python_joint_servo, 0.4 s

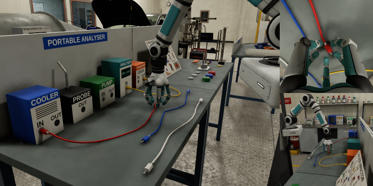R joints 30 42 110 0 28 49, 488 -244 29, 0 0 -100, 20 -98 0, 48, tips 0 -32 147, 30 -10 147, 19 26 146, -19 26 146, -30 -10 147. Torso joints 800. Base. Camera 404 775 419, 16 -93 -32, -99 -17 0
arm.servo_j([0.518, 0.741, 1.915, 0.000, 0.480, 0.849])
arm.gripper.move(0.048)
arm.move_thumb(0.000, -0.032, 0.147)
arm.move_index(0.030, -0.010, 0.147)
arm.move_middle(0.019, 0.026, 0.146)
arm.move_ring(-0.019, 0.026, 0.146)
arm.move_little(-0.030, -0.010, 0.147)
torso.move(0.800)
base.move(0.000, 0.000, 0.000)

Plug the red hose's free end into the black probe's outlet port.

arm.servo_j([0.448, 0.655, 1.988, 0.005, 0.496, 0.836])
arm.move_thumb(0.000, -0.033, 0.147)
